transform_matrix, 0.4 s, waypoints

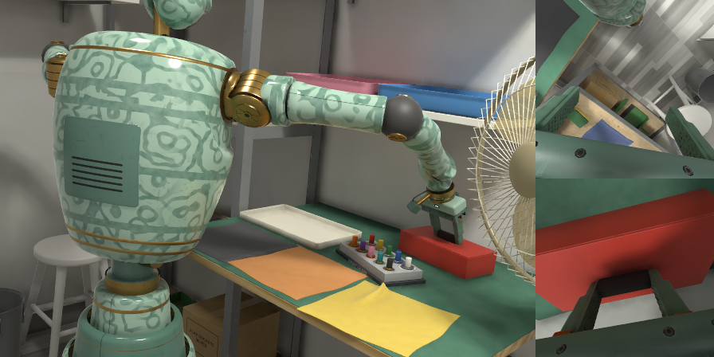R 422 -687 80, 37 -25 -90, 60 80 2, 60. L 341 169 232, 0 0 -100, 0 100 0, 110. Base. Camera -1096 -669 519, 93 30 -22, 33 -94 8
right matrix: -0.715 0.597 0.365 0.422 0.544 0.802 -0.247 -0.687 -0.440 0.022 -0.898 0.080; gripper: 0.060
left matrix: -1.000 -0.001 -0.002 0.341 -0.001 1.000 0.001 0.169 0.002 0.001 -1.000 0.232; gripper: 0.110
base: 0.000 0.000 0.000

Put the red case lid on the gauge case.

right matrix: -0.714 0.596 0.368 0.422 0.543 0.802 -0.248 -0.687 -0.443 0.023 -0.896 0.090; gripper: 0.050
left matrix: -1.000 -0.001 -0.001 0.341 -0.001 1.000 0.000 0.169 0.001 0.000 -1.000 0.233
